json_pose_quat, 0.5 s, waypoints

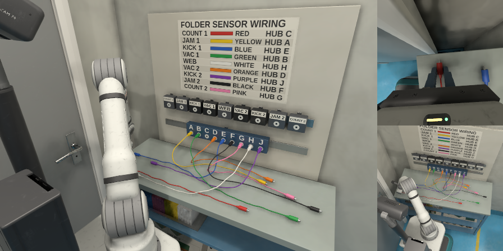R 360 432 17, -4 35 -94, 100 9 0, 17. Base. Camera -228 -434 671, 73 53 -43, 58 -82 -3
{"arm": {"position": [0.360, 0.432, 0.017], "rotation": [0.134, -0.664, -0.726, -0.119], "gripper": 0.017}, "base": [0.000, 0.000, 0.000]}

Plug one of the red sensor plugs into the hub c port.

{"arm": {"position": [0.361, 0.431, 0.030], "rotation": [0.133, -0.670, -0.721, -0.120], "gripper": 0.000}}
